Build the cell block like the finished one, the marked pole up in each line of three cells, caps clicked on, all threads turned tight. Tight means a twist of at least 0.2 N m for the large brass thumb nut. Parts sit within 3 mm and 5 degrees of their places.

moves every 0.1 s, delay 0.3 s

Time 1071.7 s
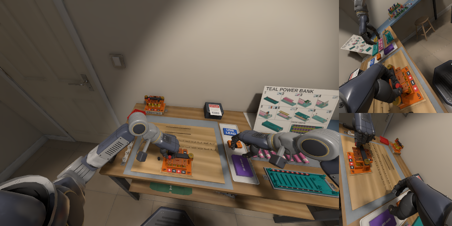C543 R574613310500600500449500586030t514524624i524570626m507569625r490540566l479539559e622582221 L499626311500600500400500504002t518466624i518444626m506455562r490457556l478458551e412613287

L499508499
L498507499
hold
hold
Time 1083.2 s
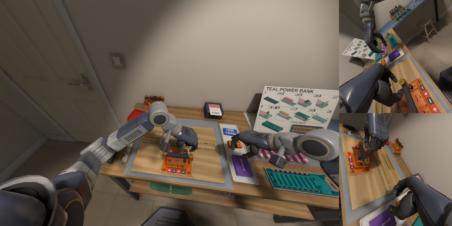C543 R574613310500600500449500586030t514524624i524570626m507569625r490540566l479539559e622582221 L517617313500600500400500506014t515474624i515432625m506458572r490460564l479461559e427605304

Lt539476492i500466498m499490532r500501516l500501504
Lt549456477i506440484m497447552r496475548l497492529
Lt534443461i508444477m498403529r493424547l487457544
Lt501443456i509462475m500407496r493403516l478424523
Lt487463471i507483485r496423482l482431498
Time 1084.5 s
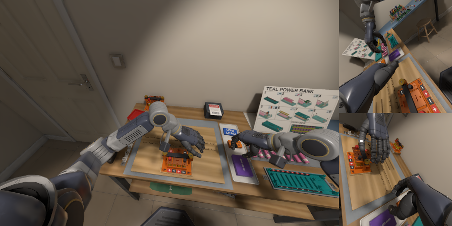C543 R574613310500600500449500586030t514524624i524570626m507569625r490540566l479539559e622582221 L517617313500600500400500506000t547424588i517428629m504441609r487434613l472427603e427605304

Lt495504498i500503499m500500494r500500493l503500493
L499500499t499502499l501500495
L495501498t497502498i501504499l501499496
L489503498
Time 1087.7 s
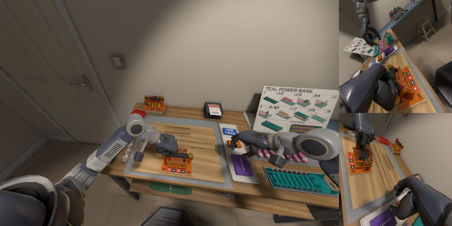C543 R574613310500600501449499586030t514524624i524570626m507569625r490540566l479539559e622582223 L498627312504600501400504506000t521456580i517452625m506456574r490460567l478461560e413616285

L497508501
L499503500
L500499500
L501495500e499493507
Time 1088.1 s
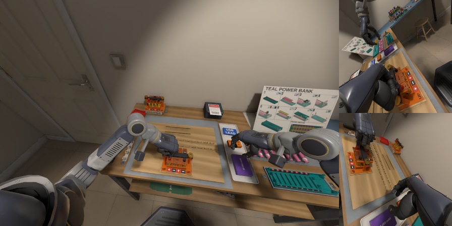C543 R574612310500600500449499586030t514524624i524570626m507569625r490540566l479539559e622582222 L498626311502600500400502506000t521456580i517452624m506456574r490460567l478461560e413616286

L503489498
L508486497i500501500
L518491496i500502499
L528498496
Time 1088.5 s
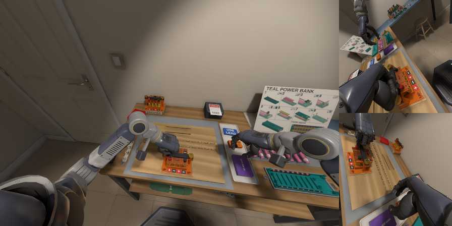C543 R574612310500600500449500586030t514524624i524570626m507569625r490540566l479539559e622582221 L499625311500600500400500506000t521456580i517450625m506456574r490460567l478461560e414613289

L532501496i500501500
L530502496i500502500
L521506496i500501500
L510509497
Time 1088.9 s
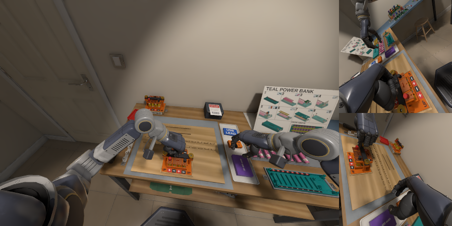C543 R574613310500600500449500586030t514524624i524570626m507569625r490540566l479539559e622582221 L509622309500600500400500506000t521456580i517452624m506456574r490460567l478461560e421610297

L502509498i500499500
L499508499
L498507500
L497507500
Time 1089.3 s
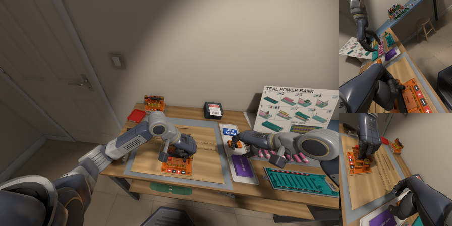C543 R574613310500600500449500586030t514524624i524570626m507569625r490540566l479539559e622582221 L517625308500600500400500506000t521456580i517453624m506456574r490460567l478461560e425611298

L495510500
L494513501i500499500e494503494
L494515502
L493517502
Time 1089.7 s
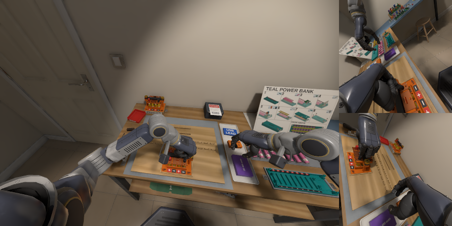C543 R574613310500600500449499586030t514524624i524570626m507569625r490540566l479539559e622582222 L516627309501600500400501506000t521456580i518455623m506456574r490460567l478461560e424613296

L492519502
L491521503i499498501
L491522504i499497501
hold
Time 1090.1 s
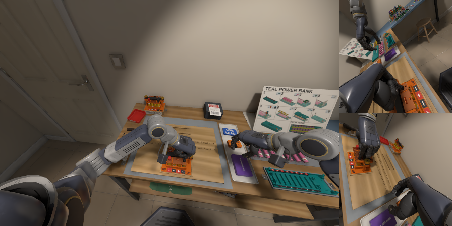C543 R574613310499600500449499586030t514524624i524570626m507569625r490540566l479539559e621583223 L516627309503600500400503505000t521456580i518456623m506456574r490460567l478461560e423613296

Li499496501
L491522503
L491522502
L492523501i499495502
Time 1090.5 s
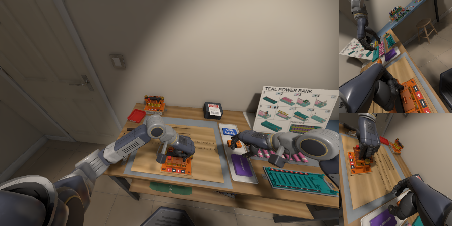C543 R574613311500600501449499586030t514524624i524570626m507569625r490540566l479539559e621583223 L516627310504600500400504506000t521456580i518455623m506456574r490460567l478461560e422613296

L493523501
L494523501i499495502
Li499494502
Li498493502
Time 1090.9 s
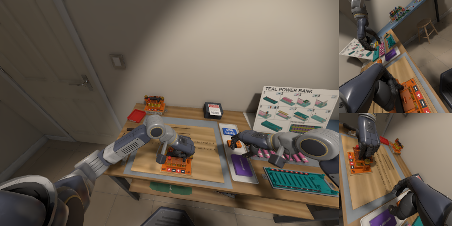C543 R574613310500600500449499586030t514524624i524570626m507569625r490540566l479539559e621583223 L516627309504600501400504505000t521456580i517454624m506456574r490460567l478461560e422613296

L494523502i498492502
hold
hold
L494523503
L495522504
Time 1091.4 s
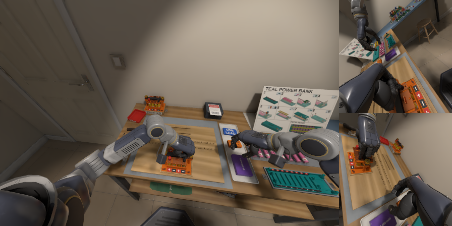C543 R574613310500600500449499586030t514524624i524570626m507569625r490540566l479539559e622583223 L516627310504600500400504505000t521456580i518454624m506456574r490460567l478461560e423613296

L495518503
L496513502
L498508501i498490502
L500503500
L500498500i498489503
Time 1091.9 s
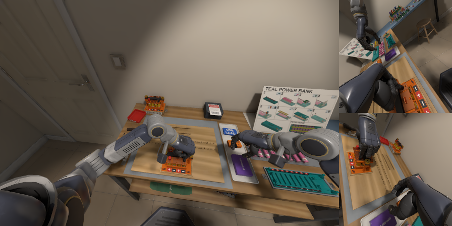C543 R574613310500600500449499586030t514524624i524570626m507569625r490540566l479539559e622583223 L516627310503600500400503506000t521456580i518454624m506456574r490460567l478461560e423612297

L500492500i498489503
L501482503i499493501
L501476508i500503499
L501481509i501506498
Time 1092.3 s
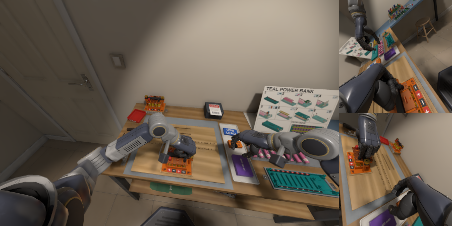C543 R574612310500600500449500586030t514524624i524570626m507569625r490540566l479539559e622582221 L516626309500600500400500506000t521456580i517448626m506456574r490460567l478461560e425611298

L500489508
L499495504
L499498501i500498501
Li500498501
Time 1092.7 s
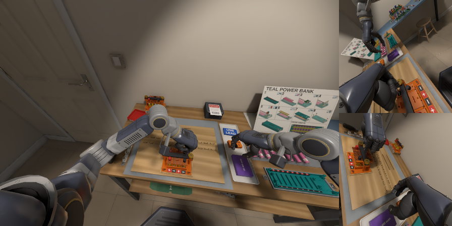C543 R574612310500600500449500586030t514524624i524570626m507569625r490540566l479539559e622582221 L517617312500600500400500506000t521456580i517453624m506456574r490460567l478461560e427605304

hold
hold
hold
L499501499
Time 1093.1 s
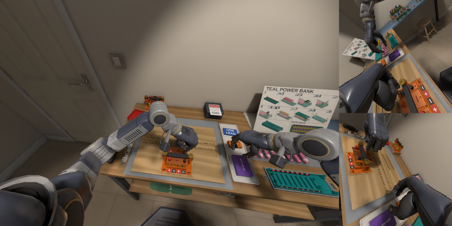C543 R574613310500600500449500586030t514524624i524570626m507569625r490540566l479539559e622582221 L517616313500600500400500506000t521456580i518452625m506456574r490460567l478461560e427605304

hold
L499501499
hold
hold
hold
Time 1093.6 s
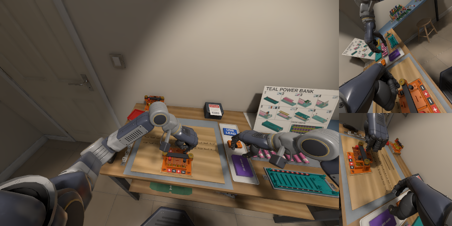C543 R574613310500600500449500586030t514524624i524570626m507569625r490540566l479539559e622582221 L517617313500600500400500506000t521456580i518452625m506456574r490460567l478461560e427605304

L494499500500499500500
L488499501500497500500
L479499502500493500500
L469498504500490500500e477506484
L459497506500487500500e471507478
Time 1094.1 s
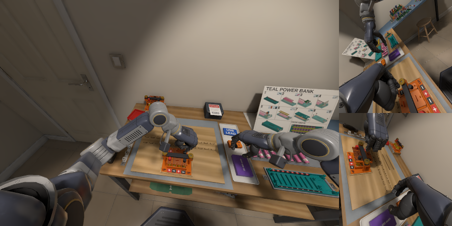C543 R574613310500600500449500586030t514524624i524570626m507569625r490540566l479539559e622582221 L516617314500600500400500504000t521456580i518452625m506456574r490460567l478461560e425606303

L452498507500485500500e471510472
L451498507500484500500e474510469
L454497507500485500500
L462497506500488500500
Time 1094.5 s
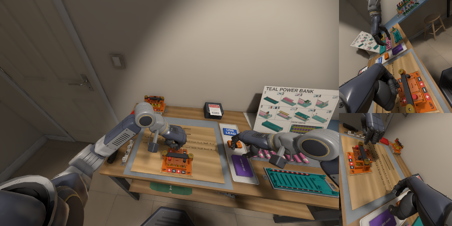C543 R574613310499600500449500586030t514524624i524570626m507569625r490540566l479539559e622583221 L501616316500600500401500487000t521456580i518452625m506456574r490460567l478461560e414610293

L470498504500491501500
L473499504499492501500
L472499504500491500500
L464498505500488500500
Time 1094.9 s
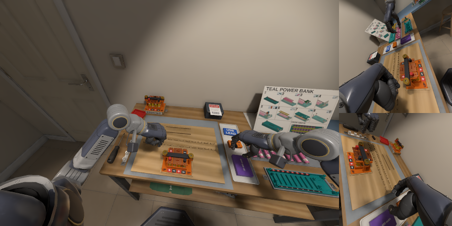C543 R574613310500600500449500586030t514524624i524570626m507569625r490540566l479539559e622582221 L483615319501600500406501467000t521456580i518452625m506456574r490460567l478461560e407613281

L456497507500486501500e488501477
L452497507500485501500e488500476
L452497507500485500500e491501477
L458498507500486500500
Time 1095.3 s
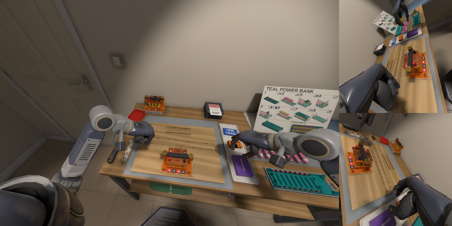C543 R574613310500600500449500586030t514524624i524570626m507569625r490540566l479539559e622582221 L468614322501600500413501451000t521456580i518452625m506456574r490460567l478461560e402615271

L466498505500489501500
L477498503500493501500
L486499502500495500500
hold
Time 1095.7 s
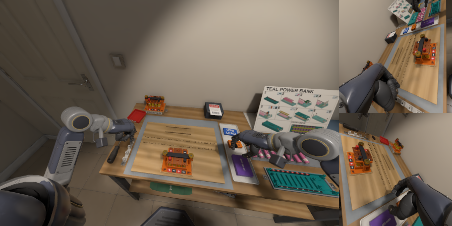C543 R574613310500600500449500586030t514524624i524570626m507569625r490540566l479539559e622582221 L448613326501600500425501433000t521456580i518452625m506456574r490460567l478461560e400616262

hold
L500499499
hold
hold
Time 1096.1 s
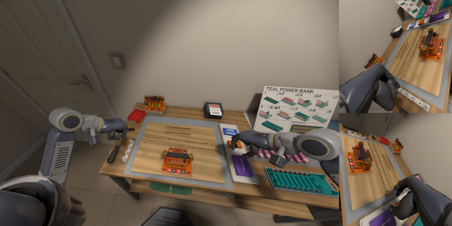C543 R574613310500600500449500586030t514524624i524570626m507569625r490540566l479539559e622582221 L443613326501600500430500429000t521456580i518452625m506456574r490460567l478461560e399616261

hold
hold
L500499499
hold
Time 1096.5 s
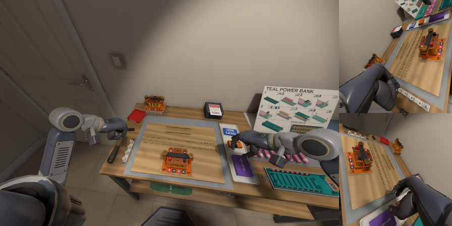C543 R574613310500600500449500586030t514524624i524570626m507569625r490540566l479539559e622582221 L443613326500600500430500429000t521456580i518452625m506456574r490460567l478461560e399616261

hold
L500500499
hold
hold
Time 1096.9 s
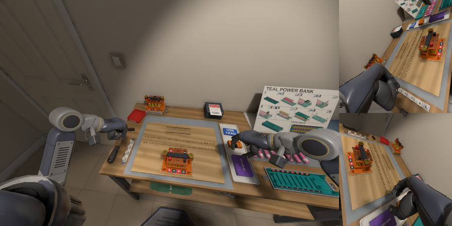C543 R574613310500600500449500586030t514524624i524570626m507569625r490540566l479539559e622582221 L443613326500600500429500429000t521456580i518452625m506456574r490460567l478461560e399616261

hold
hold
hold
hold
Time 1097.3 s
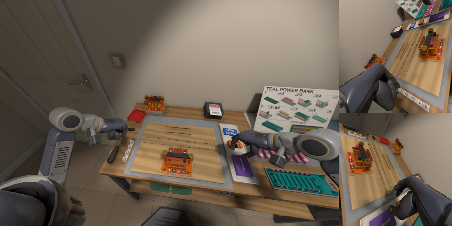C543 R574613310500600500449500586030t514524624i524570626m507569625r490540566l479539559e622582221 L443613326500600500429500429000t521456580i518452625m506456574r490460567l478461560e399616261

done
